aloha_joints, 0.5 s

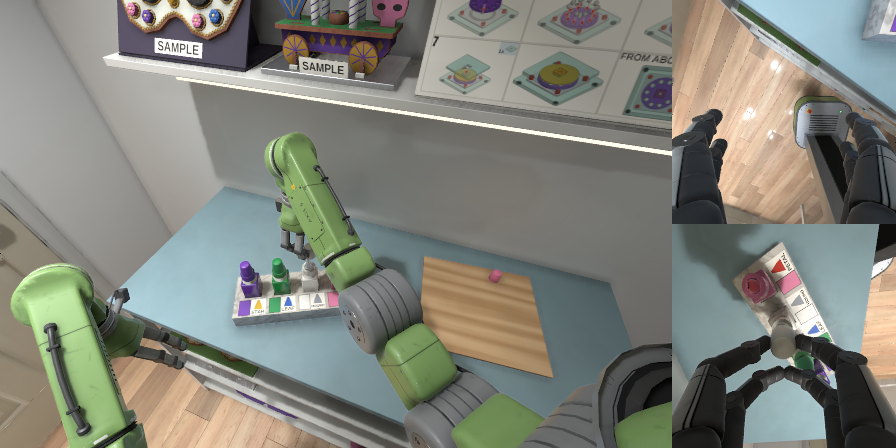R joints -20 27 59 30 113 156 -13, 586 -14 215, 0 -1 -100, -83 56 0, 21, tips 18 -19 146, 18 18 146, -18 6 142, -18 -6 142. L joints 23 -37 90 65 75 -165 142, 396 335 149, 0 0 -100, 0 -100 0, 126, tips 18 74 147, 18 -74 147, -18 -74 147, -18 74 147. Torso joints 780. Base. Head -10 45. Camera 114 -12 759, 70 -12 -71, -17 -99 0
[0.409, -0.639, 1.564, 1.142, 1.313, -2.880, 2.474, 1.00, 0.018, 0.074, 0.147, 0.018, -0.074, 0.147, -0.018, -0.074, 0.147, -0.018, 0.074, 0.147, -0.351, 0.463, 1.028, 0.527, 1.968, 2.719, -0.225, 0.17, 0.018, -0.019, 0.146, 0.018, 0.018, 0.146, -0.018, 0.006, 0.142, -0.018, -0.006, 0.142, 0.780, 0.000, 0.000, 0.000, -0.173, 0.784]

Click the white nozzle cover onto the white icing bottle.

[0.411, -0.639, 1.565, 1.139, 1.314, -2.881, 2.474, 1.00, 0.018, 0.074, 0.147, 0.018, -0.074, 0.147, -0.018, -0.074, 0.147, -0.018, 0.074, 0.147, -0.358, 0.499, 0.895, 0.604, 2.041, 2.644, -0.166, 0.05, 0.019, -0.009, 0.142, 0.018, 0.002, 0.141, -0.018, 0.002, 0.140, -0.018, -0.003, 0.140, 0.780, 0.000, 0.000, 0.000, -0.173, 0.784]
